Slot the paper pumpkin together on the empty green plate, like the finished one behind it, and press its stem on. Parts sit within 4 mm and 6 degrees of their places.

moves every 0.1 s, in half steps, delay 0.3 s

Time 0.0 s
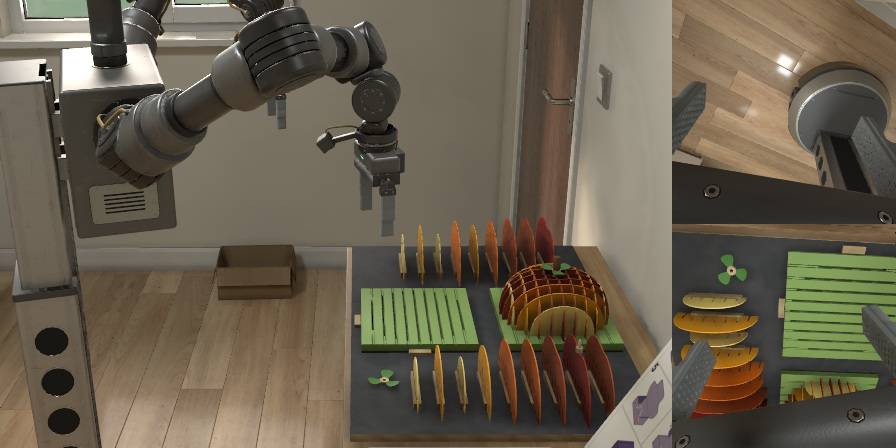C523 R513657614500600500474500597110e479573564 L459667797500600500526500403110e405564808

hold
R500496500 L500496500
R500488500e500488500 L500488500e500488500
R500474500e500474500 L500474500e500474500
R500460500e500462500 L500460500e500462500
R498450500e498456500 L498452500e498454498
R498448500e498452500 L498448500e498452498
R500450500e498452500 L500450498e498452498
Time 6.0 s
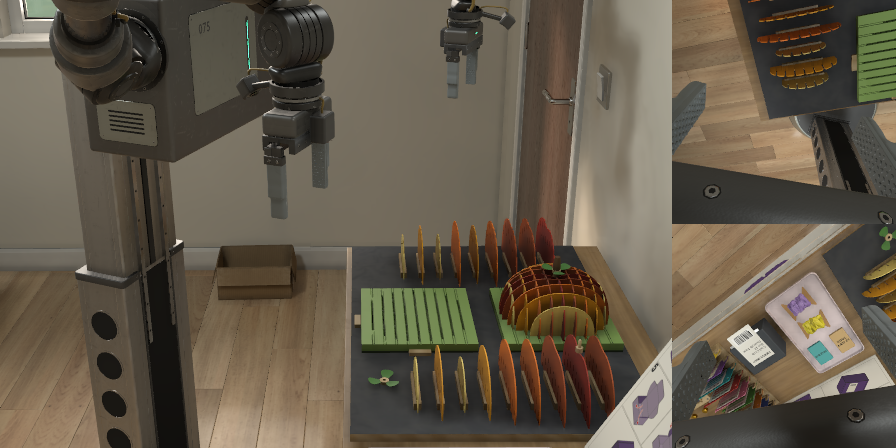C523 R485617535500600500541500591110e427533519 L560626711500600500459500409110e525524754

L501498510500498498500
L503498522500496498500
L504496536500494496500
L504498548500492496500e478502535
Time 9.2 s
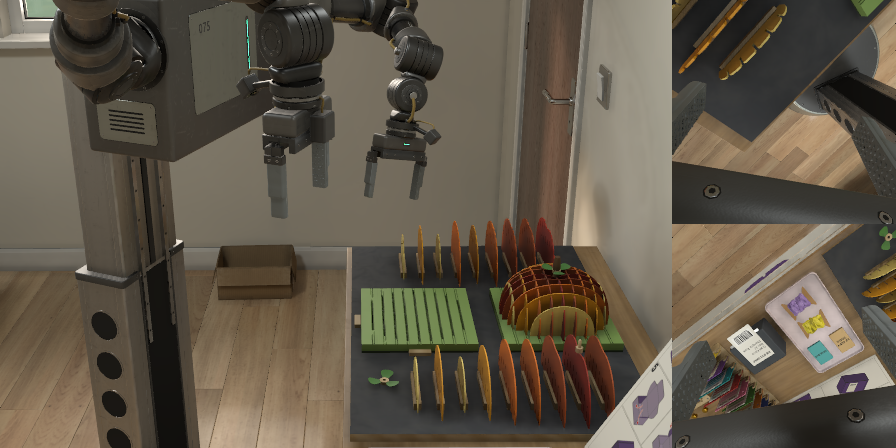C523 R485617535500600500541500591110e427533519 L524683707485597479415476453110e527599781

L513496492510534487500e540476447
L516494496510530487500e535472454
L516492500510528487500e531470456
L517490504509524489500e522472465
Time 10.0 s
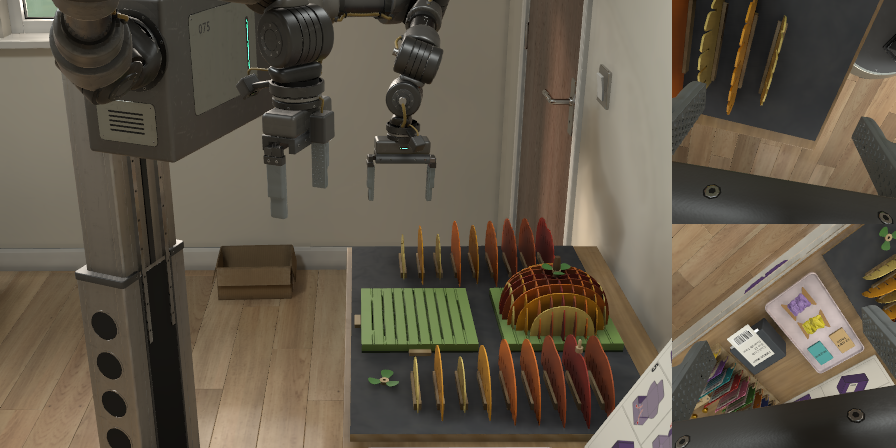C523 R485617535500600500541500591110e427533519 L529682704497600497400497496110e544590760

L502498500
L500500500500500500500
hold
hold
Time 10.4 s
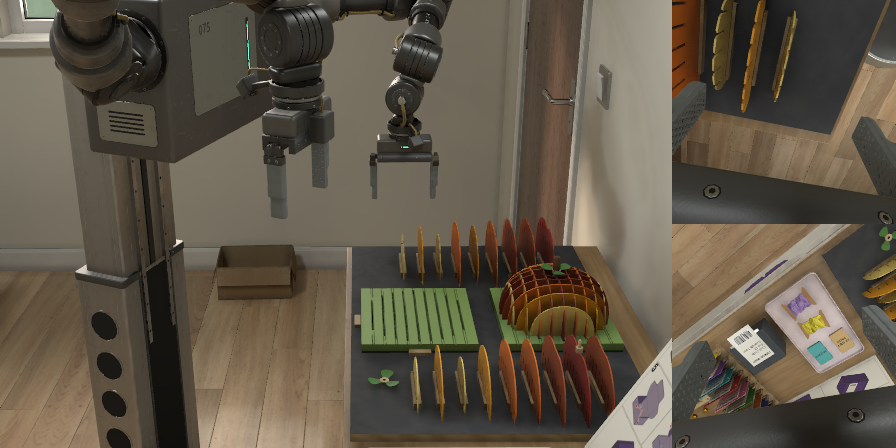C523 R485617535500600500541500591110e427533519 L530681704500600500400500501110e546586757

L500512500500500500460
L500528500500500500460
L500554502500500500460
L500570502500502500460
L500562502500502500460
L500542500500500498464
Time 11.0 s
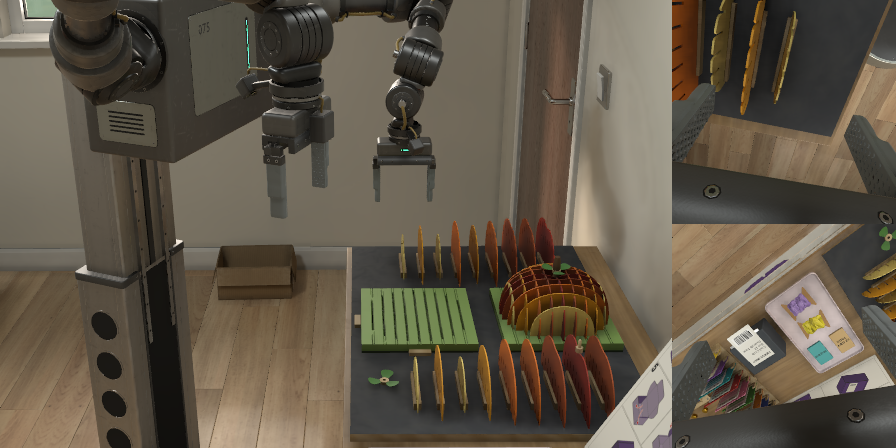C523 R484617536500600500541500591110e427533519 L530684704500600500400500501090e546588756

L500520500
hold
hold
hold
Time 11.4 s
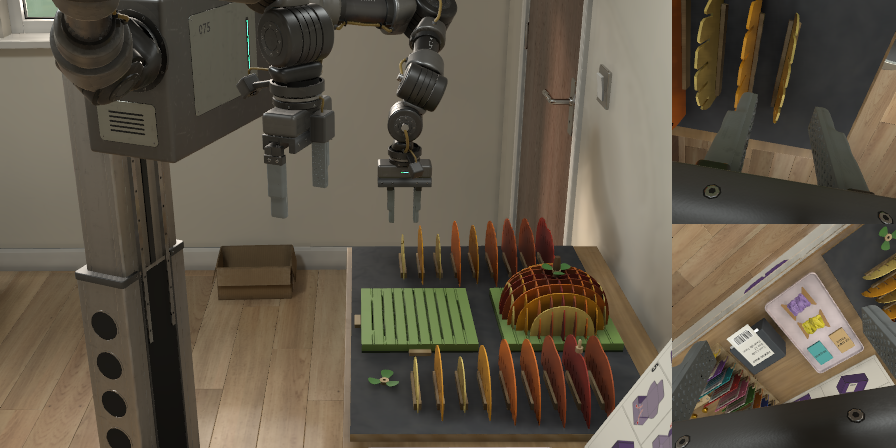C523 R485617536500600500541500591110e427533519 L530696704500600500400500502033e546597755

L500500500
L500506500
L498516500
L498530500500500502490
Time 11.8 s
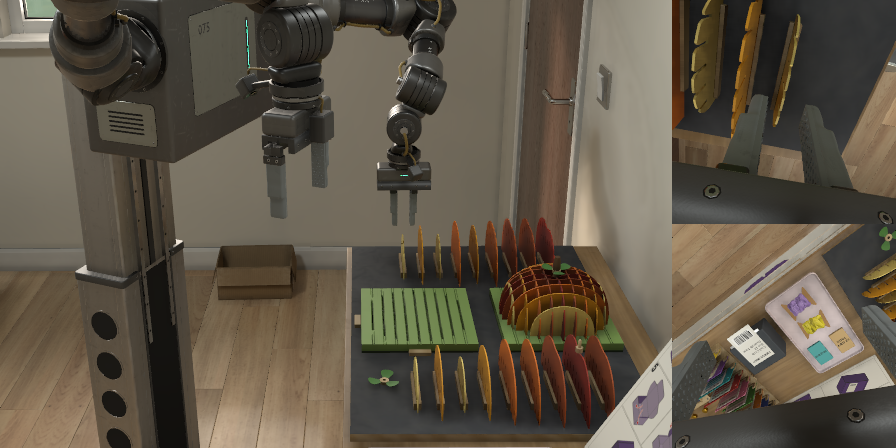C523 R484617536500600500541500591110e427533519 L530696704500600500400500502026e546597755

L498544500
L500544500500500500500
L500536500
L500522500e499510494
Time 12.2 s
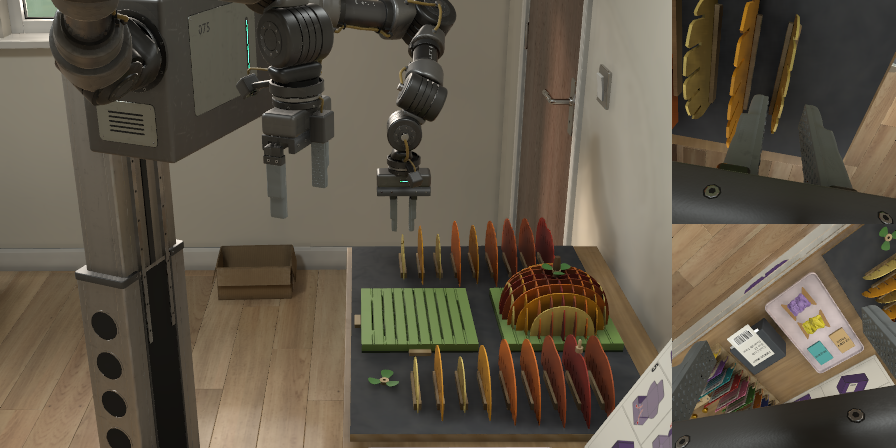C523 R484617536500600500541500591110e427533519 L530701704500600500400500502017e545599755

L500510500e502500496
hold
hold
L500500500500500500484
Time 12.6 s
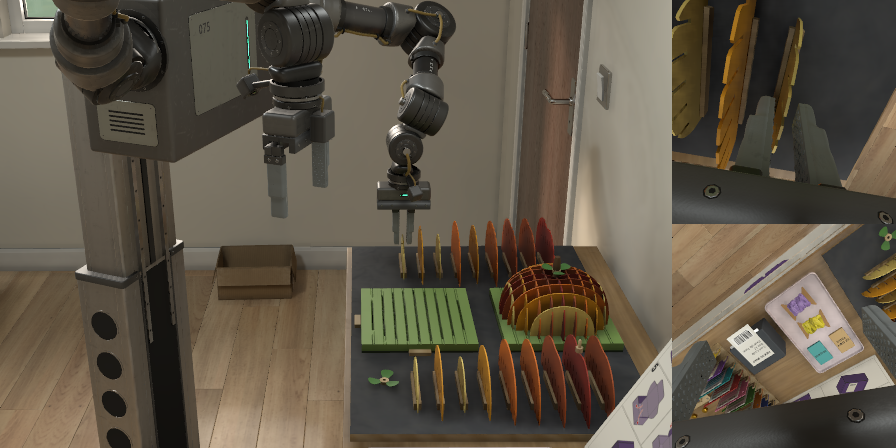C523 R485617536500600500541500591110e427533519 L530707704500600500400500502016e545604754

hold
hold
hold
hold
hold
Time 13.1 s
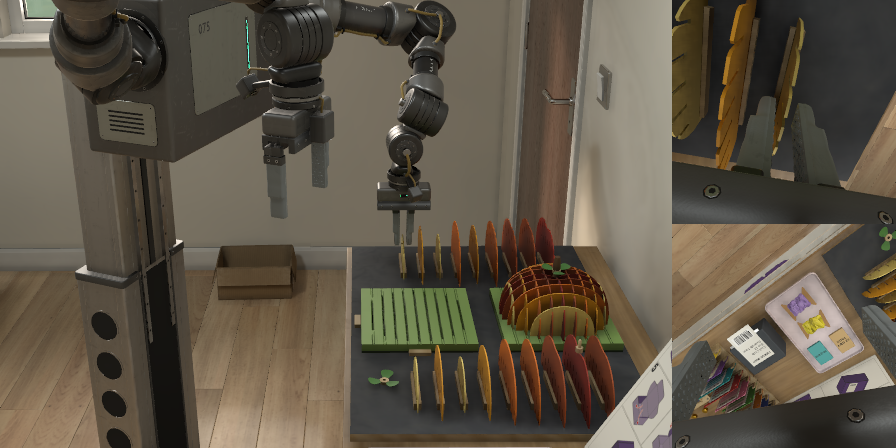C523 R485617536500600500541500591110e427533519 L530708704500600500400500502007e545604753

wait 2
L500484500
L500466500
L501438494
L504418485
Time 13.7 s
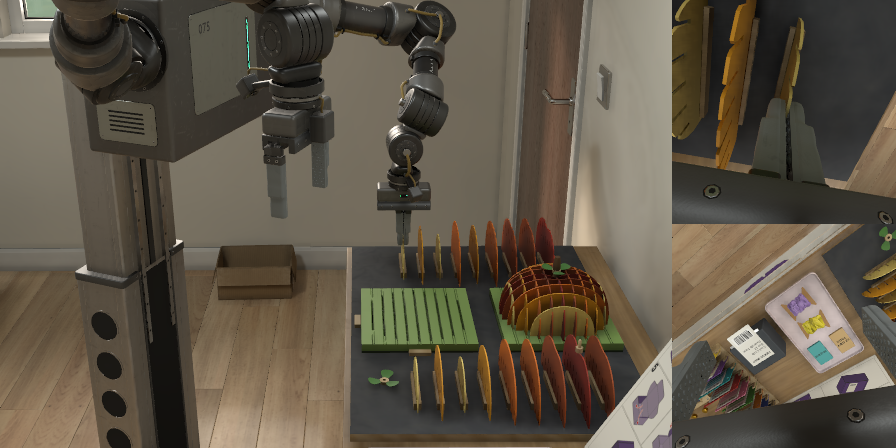C523 R485617536500600500541500591110e427533519 L530708704500600500400500502001e545604753

L514410466
L522418445
L529438422e533454423
L535462407e533464409
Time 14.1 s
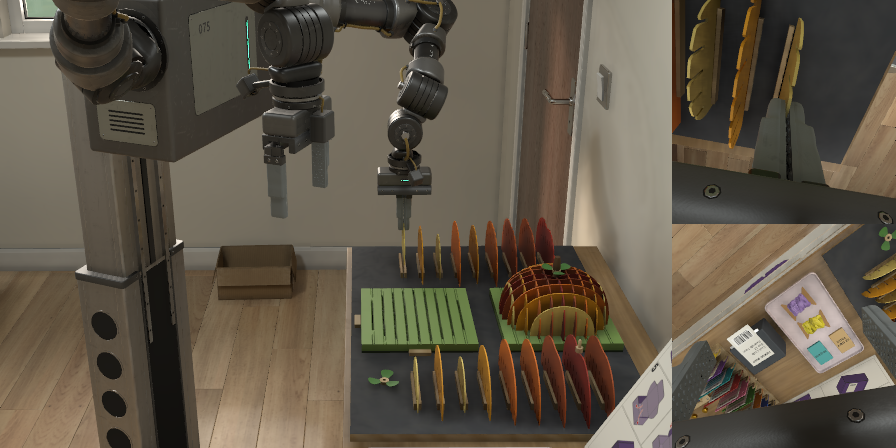C523 R485617536500600500541500591110e427533519 L531696703500600500400500502001e546597754

L538484401
L538494399
L538498401
L538500401
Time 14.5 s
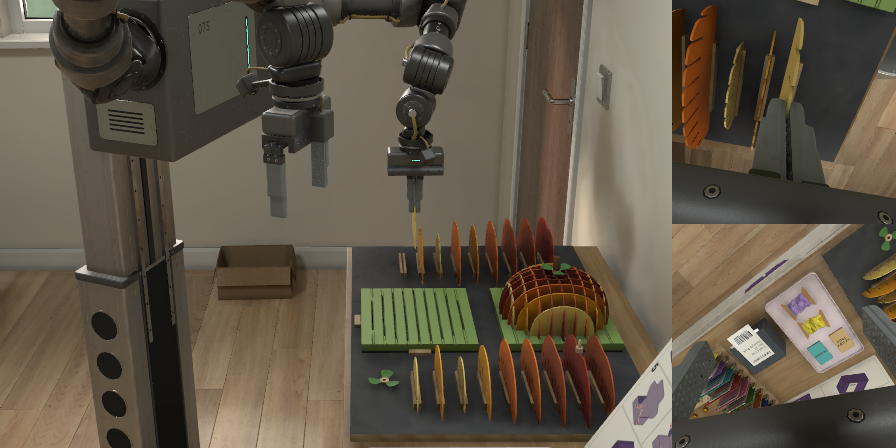C523 R484617536500600500541500591110e427533519 L536683689500600500400500502001e552588741

L538502401
L538506399
L537520403
L534538411e489524413
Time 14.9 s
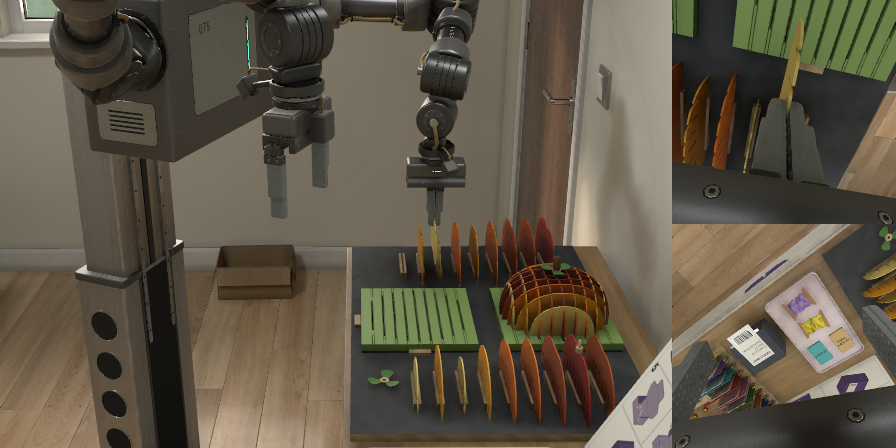C523 R485617536500600500541500591110e427533519 L544683668500600501400500502001e555587721

L526562434e487536425
L517576460
L508570483
L503548496
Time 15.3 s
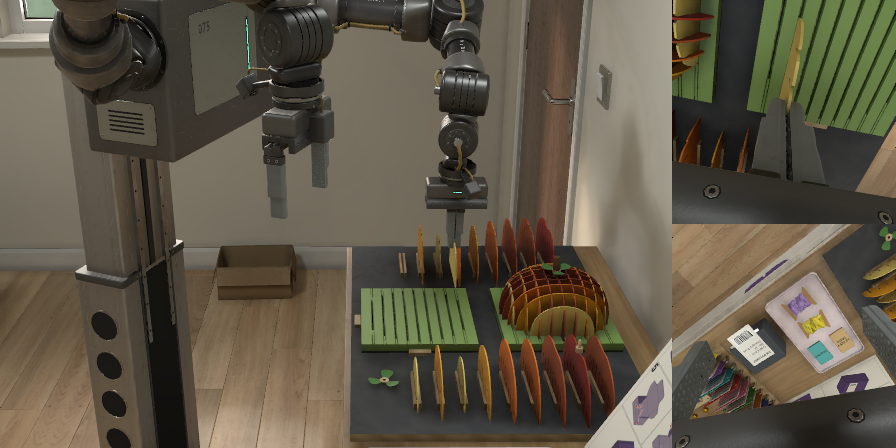C523 R485617535500600500541500591110e427533519 L551687648499600501400499502001e554591702

L500524500
hold
L500500502
hold
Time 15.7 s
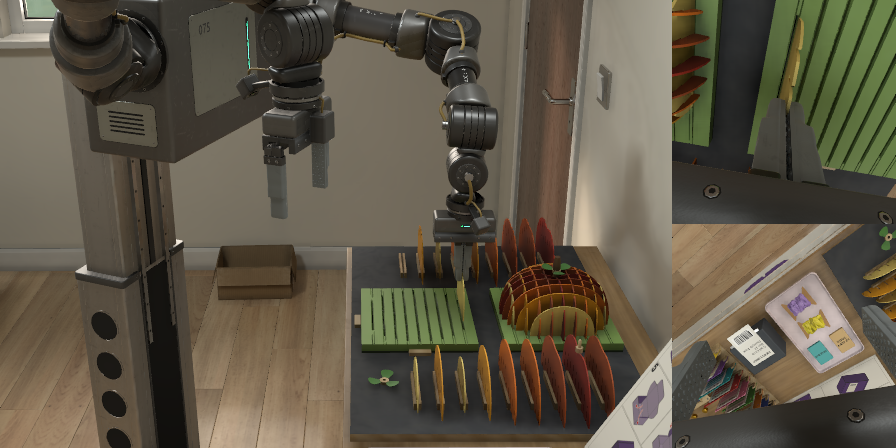C523 R485617535500600500541500591110e427533519 L554700642499600501400499502001e552599694

hold
hold
L500508500
L500514500
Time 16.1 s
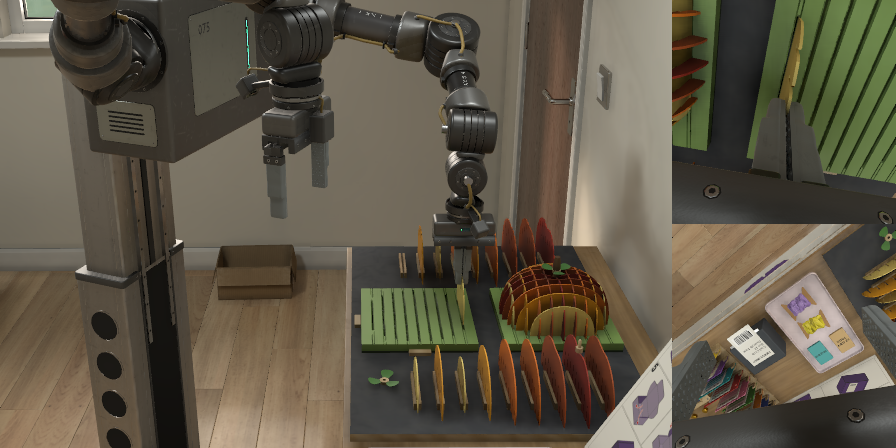C523 R484617535500600500541500591110e427533519 L554701642500600500400500502001e552600694

L500518500
L500518500
L500522500
L500522500
L500516500
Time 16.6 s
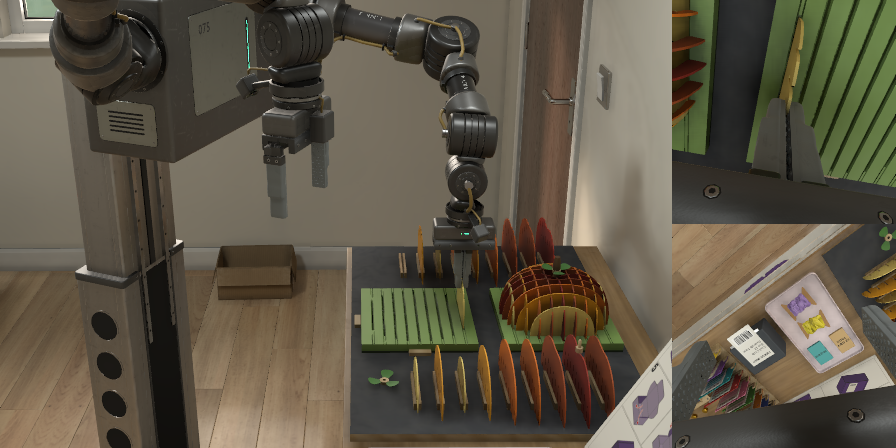C523 R484617536500600500541500591110e427533519 L554703643500600500400500502001e551602694

hold
hold
L500504500502500500512
hold
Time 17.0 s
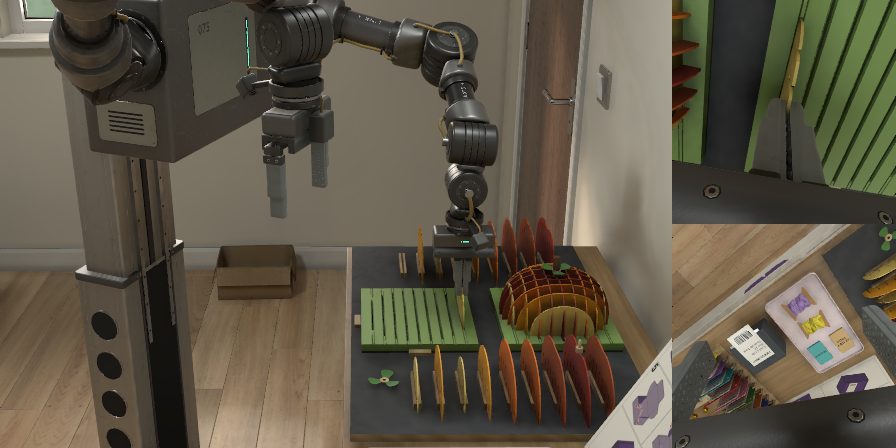C523 R484617536500600500541500591110e427533519 L554707643500600500400500502001e551604693

hold
L500502500500500500500
L500490500
L500476500
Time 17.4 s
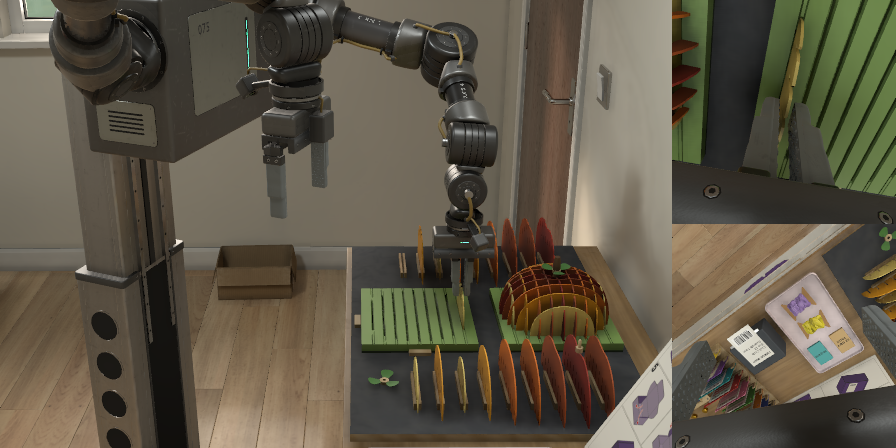C523 R484617536500600500541500591110e427533519 L554707643500600501400500502013e551604693

L499456510
L498438531
L495442561500500500513e520452562
L492468588
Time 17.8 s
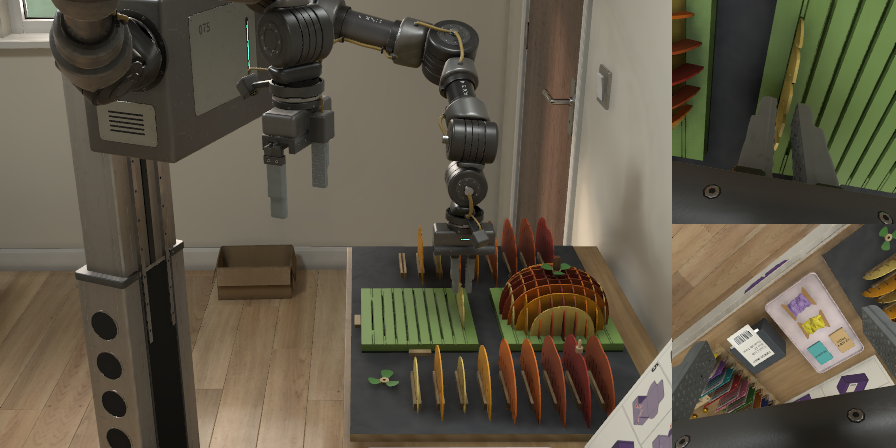C523 R484617536500600500541500591110e427533519 L554704643500600501400500502013e551603693

L491490606
L491500612
L493500610
L491500610
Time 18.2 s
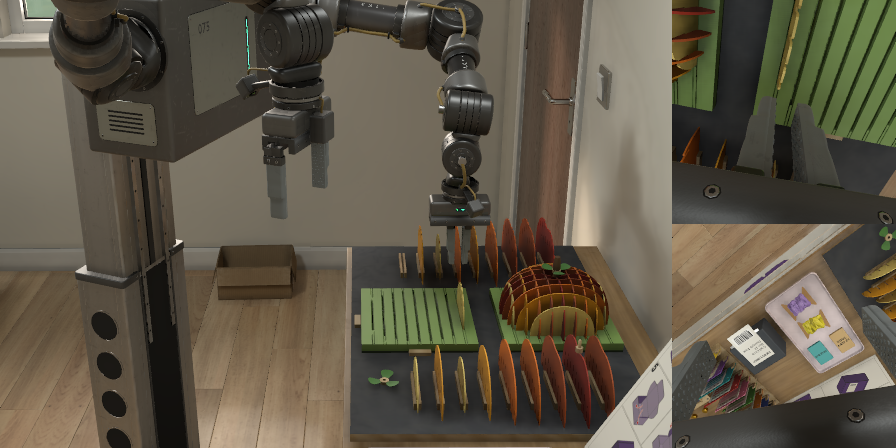C523 R484617535500600500541500591110e427533519 L553695656500600501400500502021e554595705

L491500606e486492602
L491500608e480488603
L491502608e474490602
L492504604e468496601
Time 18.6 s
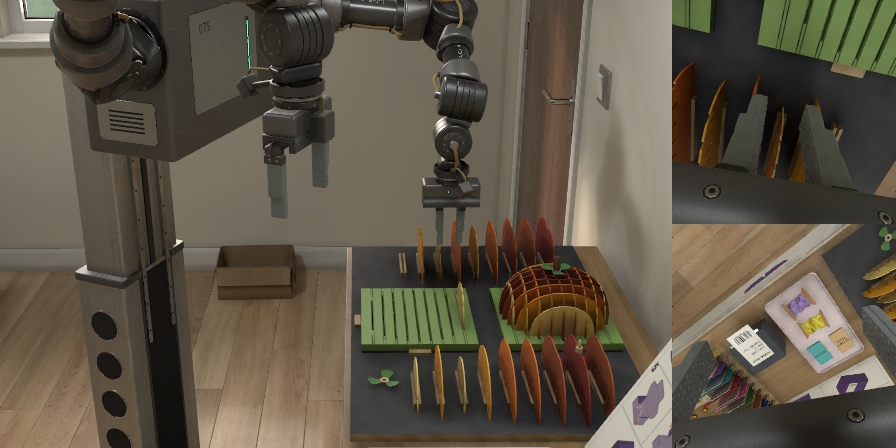C523 R485617536500600500541500591110e427533519 L551695679500600500400500502026e554594728

L494514581e473502574
L495524545e484508538
L498524514500500500500
L500514502
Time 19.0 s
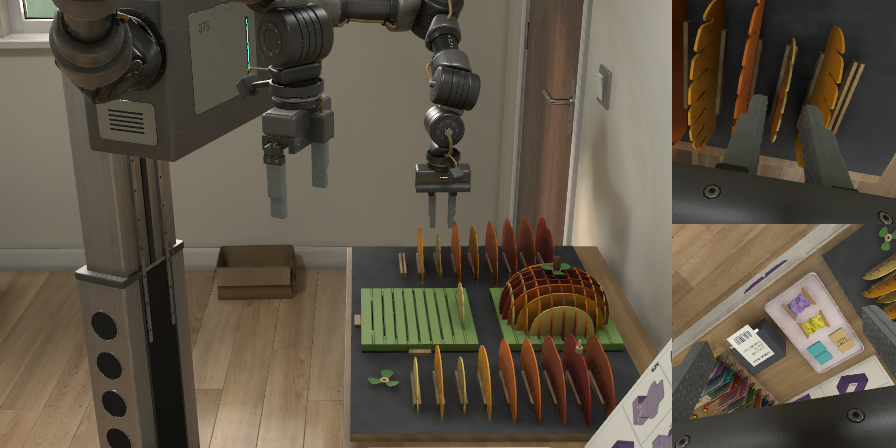C523 R484617536500600500541500591110e427533519 L550696700500600500400500502026e549593749

hold
hold
hold
L500516502500500500490
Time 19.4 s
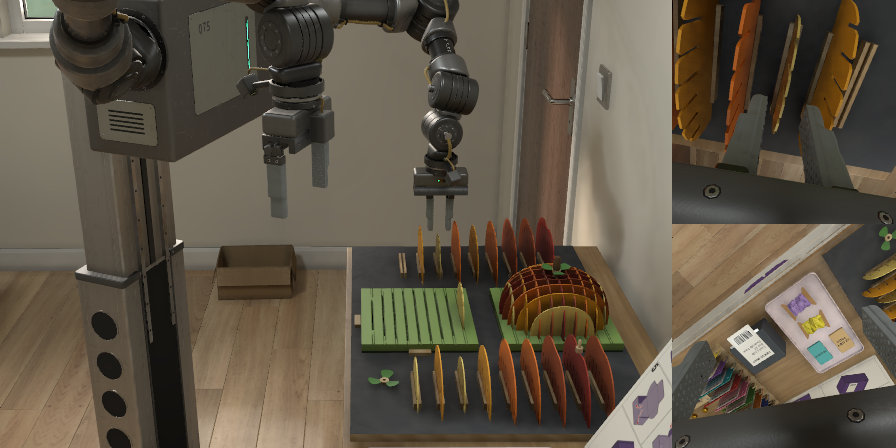C523 R485617535500600500542500591110e427533519 L549699704500600500400500502026e547595754

L500532500
L498540500
L500536500
L500522500
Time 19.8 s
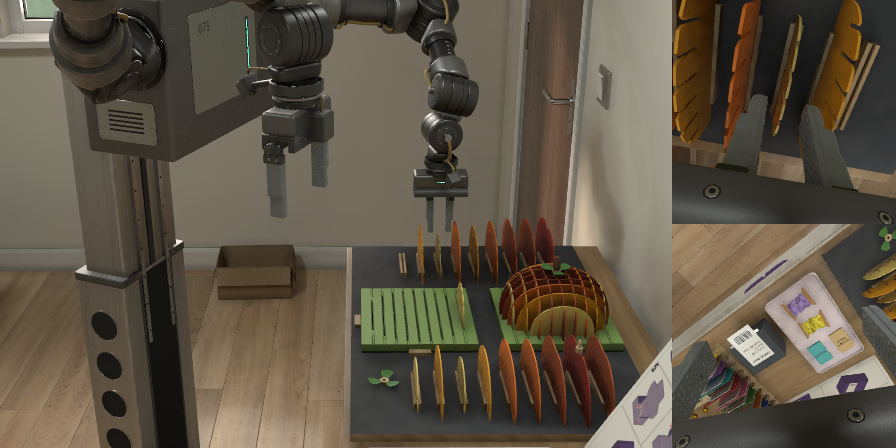C523 R484617536500600500541500591110e427533519 L549701704500600500400500502026e547595753

hold
hold
L498500500500500500484
hold
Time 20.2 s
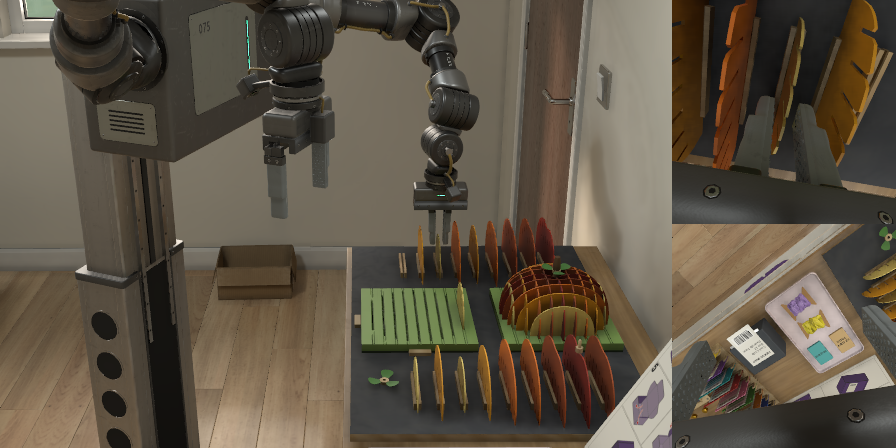C523 R485617536500600500541500591110e427533519 L549707704500600500400500502016e547600752

L500500500
hold
hold
hold
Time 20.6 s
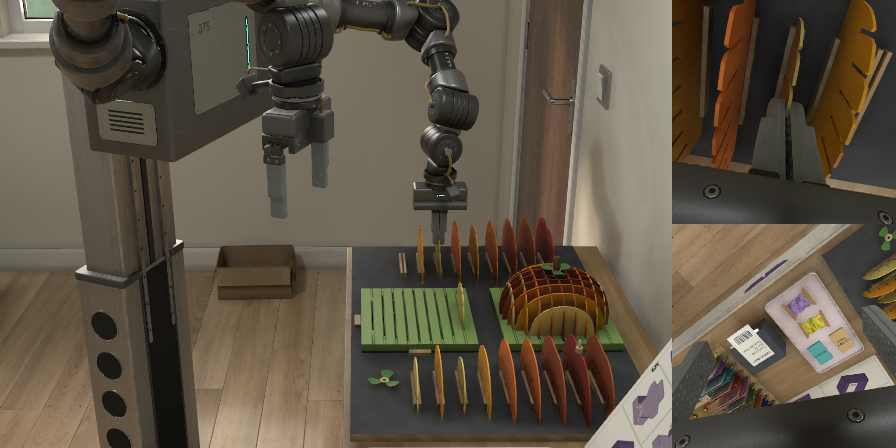C523 R484617536500600500541500591110e427533519 L549707704500600500400500502001e547600752

L500484500
L500466500
L500436500
L498414498e500446518
L492402485e505440505
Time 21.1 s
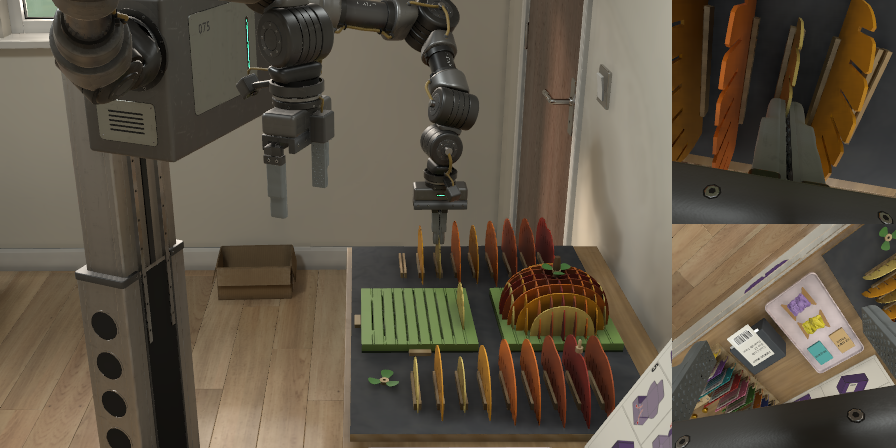C523 R485617536500600500541500591110e427533519 L549707704500600501400500502001e547599752

L480410468e511446489
L465438442e523466453
L452472421e531490422
L445494408e534504395
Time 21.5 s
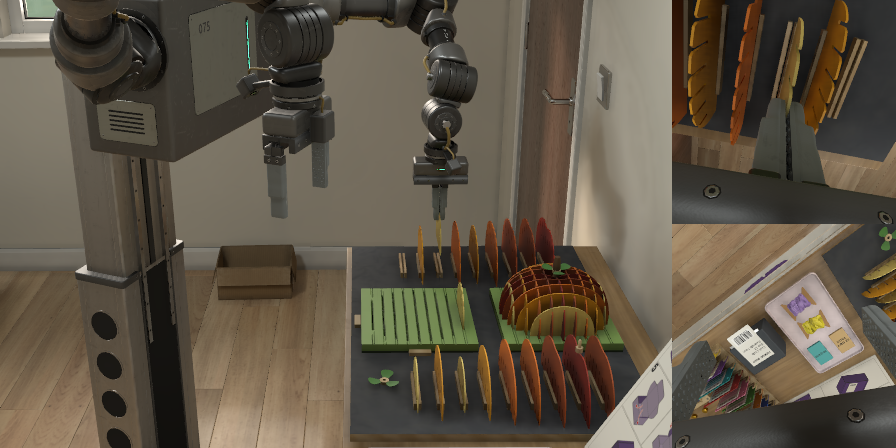C523 R485617536500600500541500591110e427533519 L549691703500600500400500502001e547590755

L444500404e531504390
L440502404
L442498406
L441498408
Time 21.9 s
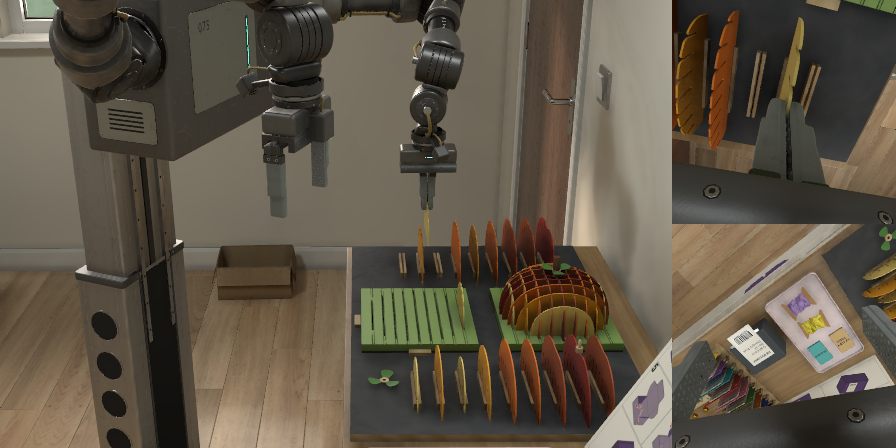C523 R485617536500600500541500591110e427532519 L540682689500600500400500502001e552586741

L442500406
L442500406e491494372
L442502406e482482369
L447514410e475494380
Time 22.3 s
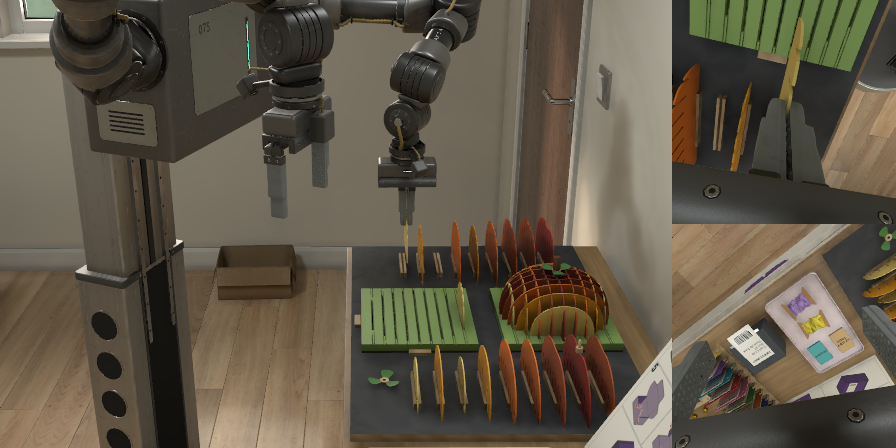C523 R485617536500600500541500591110e427533519 L528682669500600501400500502001e556588716

L452532421
L467562448
L483582476
L498574496
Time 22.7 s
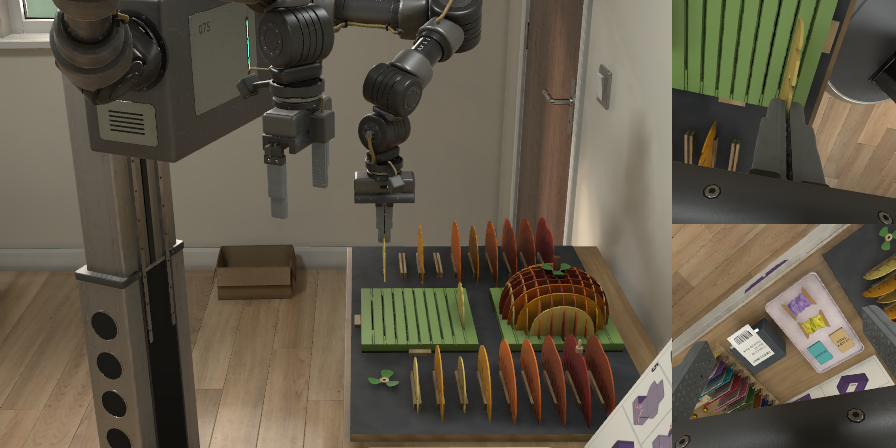C523 R485617535500600500541500591110e427533519 L516684650500600501400500502001e552587690

L502550502e495550511
L500524502
hold
hold
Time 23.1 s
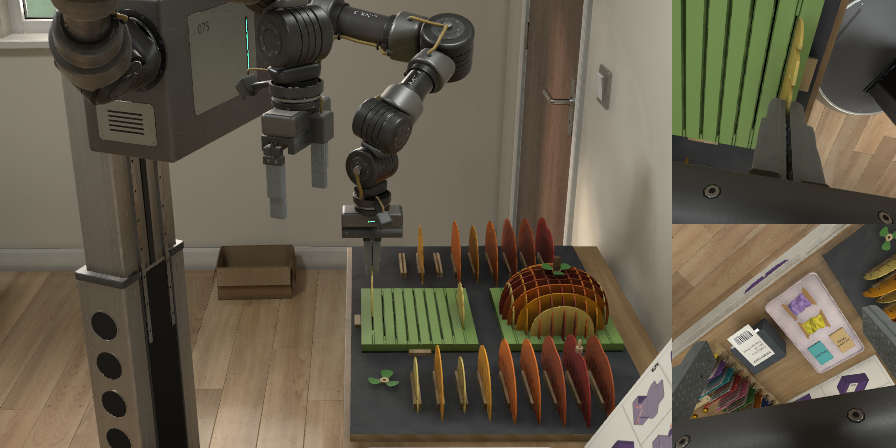C523 R484617535500600500541500591110e427533519 L512697643500600501400500502001e548599682

hold
hold
L502508502
L500514502
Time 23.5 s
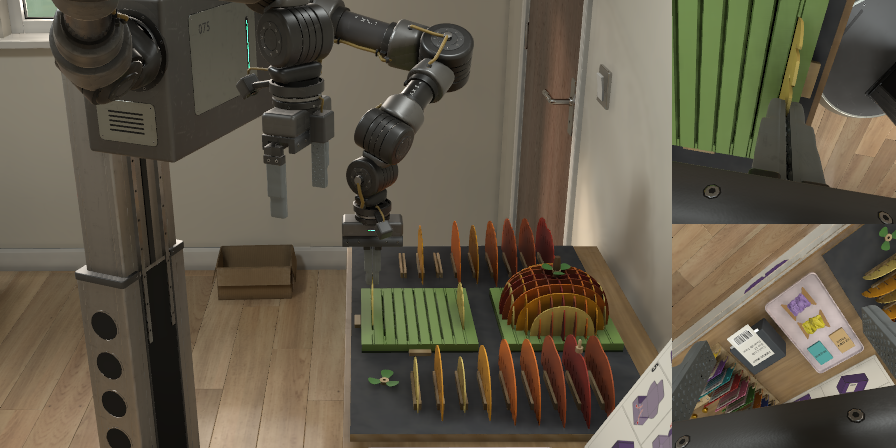C523 R484617535500600500541500591110e427533519 L512701643500600501400500502001e548603683

L498518502
L500518500
L500522500
L500522500
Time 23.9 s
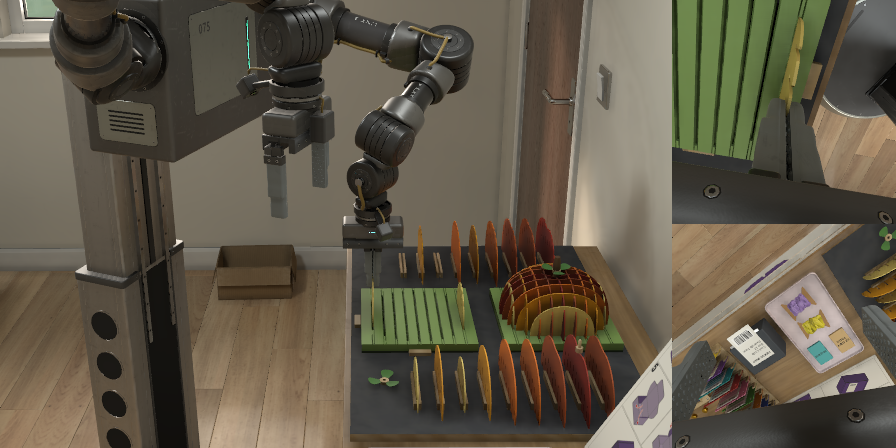C523 R485617536500600500541500591110e427533519 L512702643500600501400500502001e547604683

L500516500
hold
hold
L500504500500500500512
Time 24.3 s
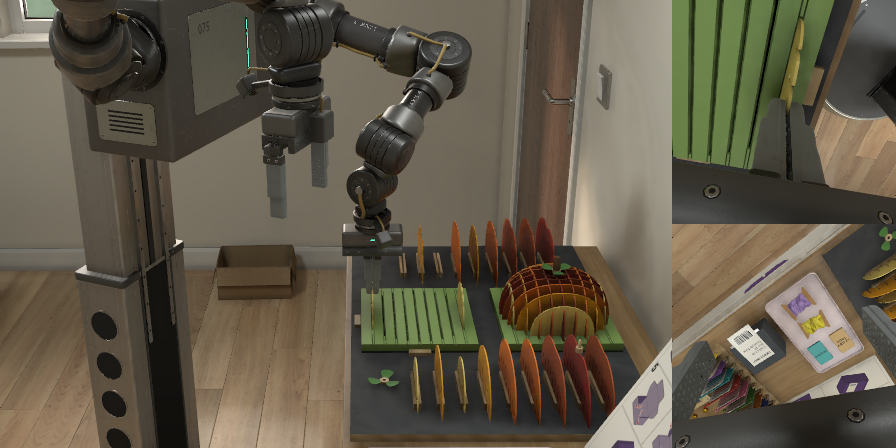C523 R484617536500600500541500591110e427533519 L512706643500600501400500502001e547607683

hold
hold
hold
L500496500
L500480500
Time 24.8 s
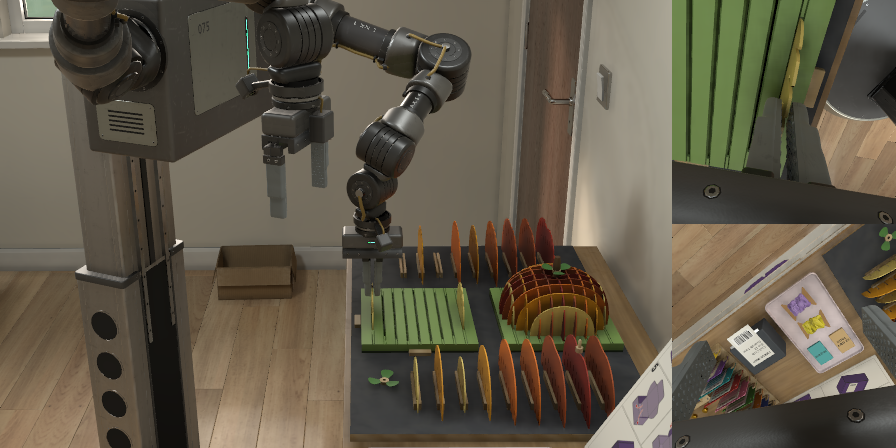C523 R484617536500600500541500591110e427533519 L512707643500600501400500502013e547608683

L500462504
L508438519
L517426540500500500513
L532444569e531446571
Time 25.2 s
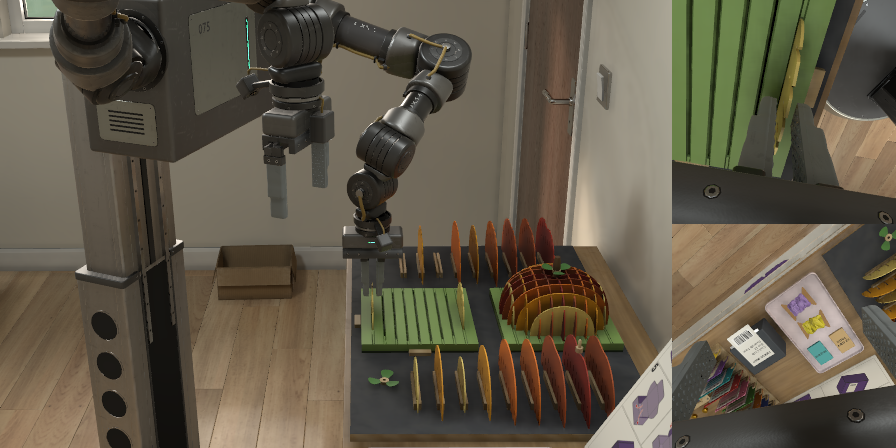C523 R485617536500600500541500591110e427533519 L512706643500600501400500502013e547607683

L541474594e530464599
L547494607
L549498609
L549500607
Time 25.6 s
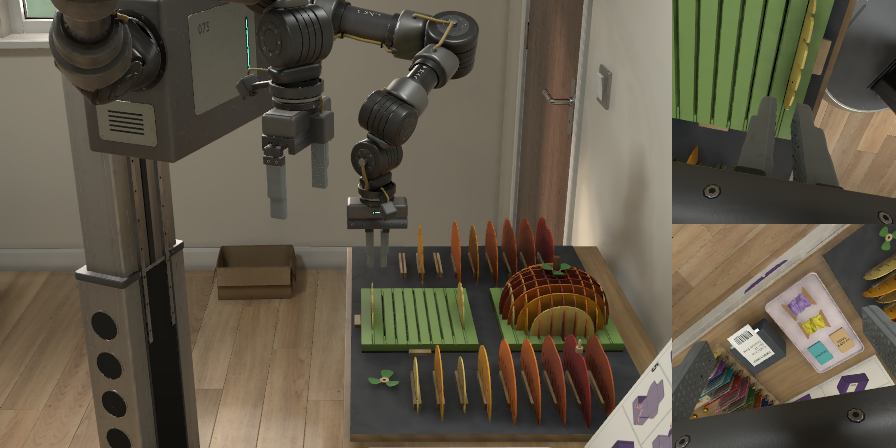C523 R484617535500600500541500591110e427533519 L515693650500600500400500502018e551597691

L547500607
L547500607e487484630
L547500607e479480629
L547500603
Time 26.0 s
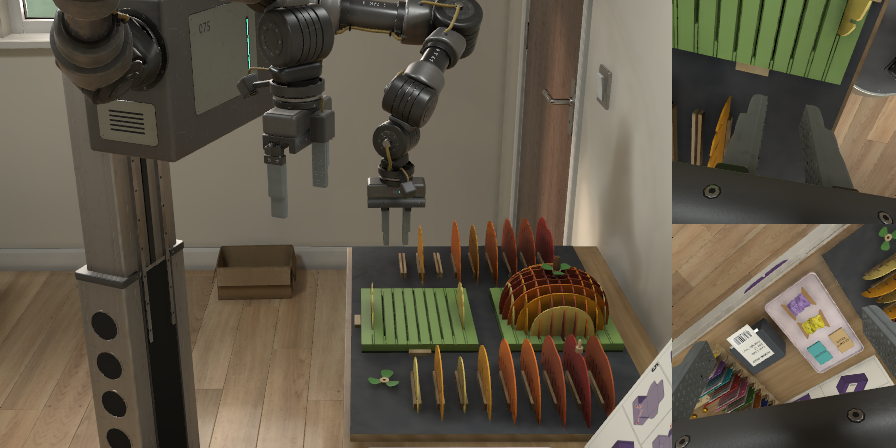C523 R485617536500600500541500591110e427533519 L526692672500600500400500502026e555594717

L544502597
L533512571
L517520538500500500500
L507518511
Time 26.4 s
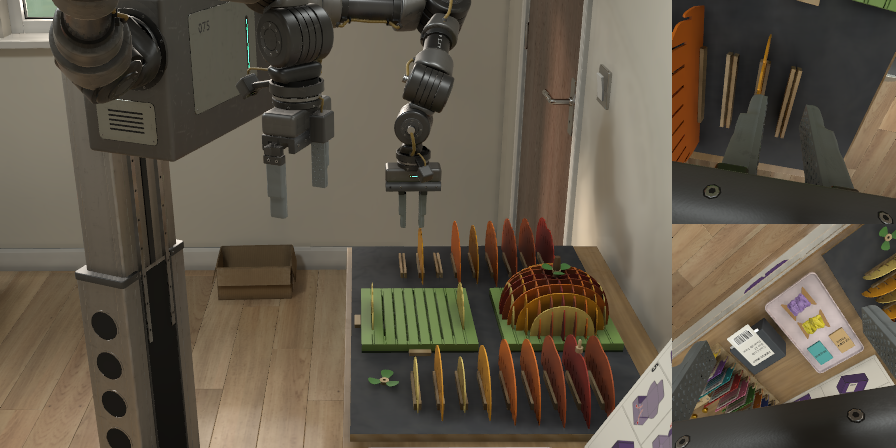C523 R484617536500600500541500591110e427533519 L535692694500600500400500502026e551591743

hold
L500500498
hold
hold
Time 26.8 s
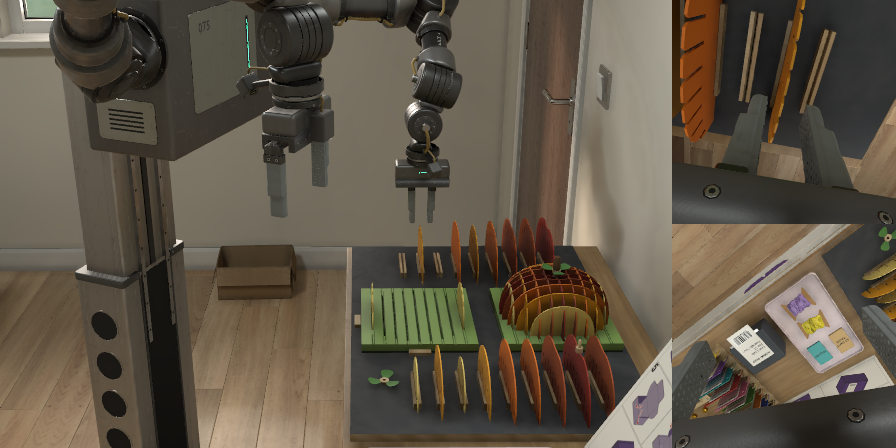C523 R484617536500600500541500591110e427533519 L540695704500600500400500502026e547592754

L500516502500500500490
L500532500
L500540498
L500536498
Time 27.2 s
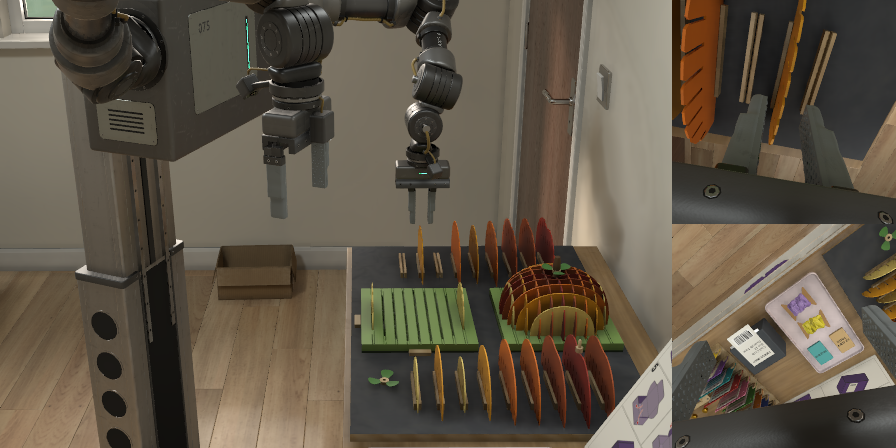C523 R484617536500600500541500591110e427533519 L540695704500600500400500502026e547592754

L500522500
hold
hold
L498500500500500500484
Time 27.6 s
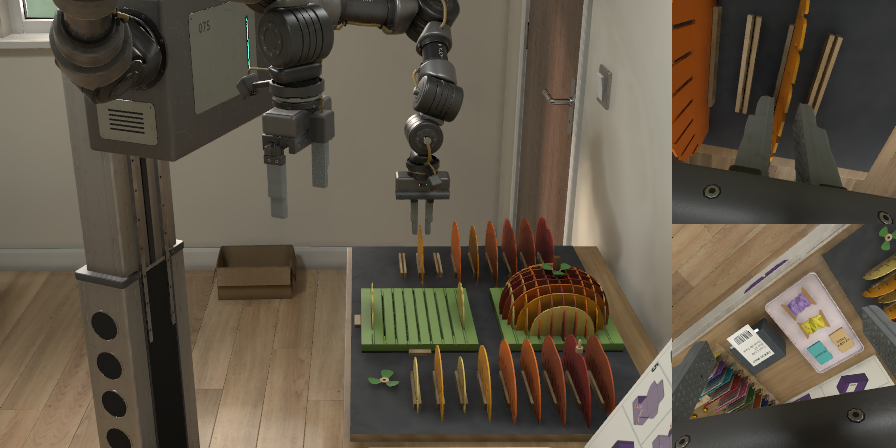C523 R485617535500600500541500591110e427533519 L540702704500600500400500502016e547596753

hold
hold
hold
hold
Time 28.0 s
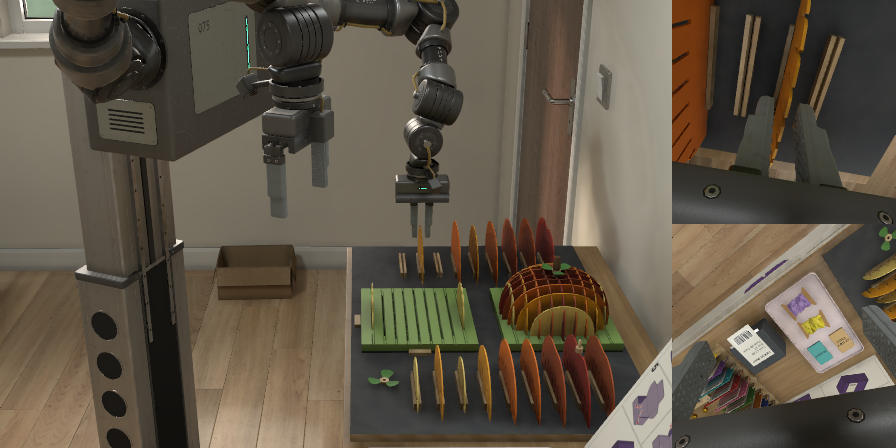C523 R484617536500600500541500591110e427533519 L540703704500600500400500502016e547597753

hold
L500484500
L502468496e504476502
L503454475e514466480
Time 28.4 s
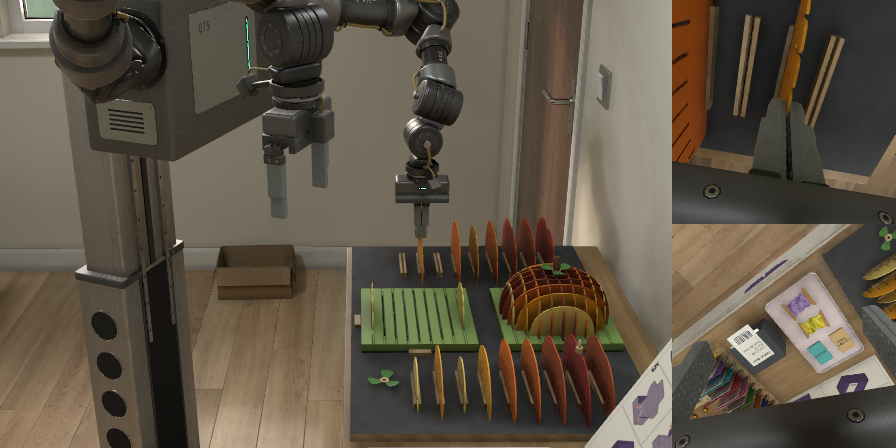C523 R485617536500600500541500591110e427533519 L540703704500600500400500502001e547597753

L506450451
L511464424
L514484402
L515498393
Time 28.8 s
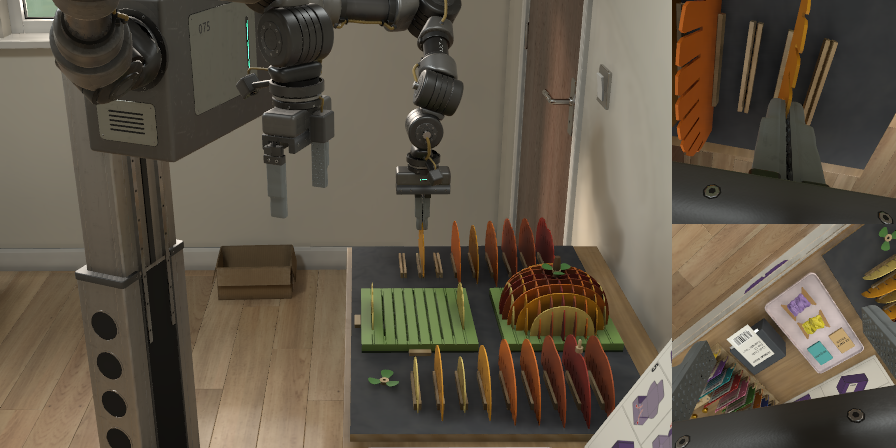C523 R484617536500600500541500591110e427533519 L540697701500600500400500502001e548593752

L517500391
L515500393e514504398
L515500393e508502398
L516500395e502502401
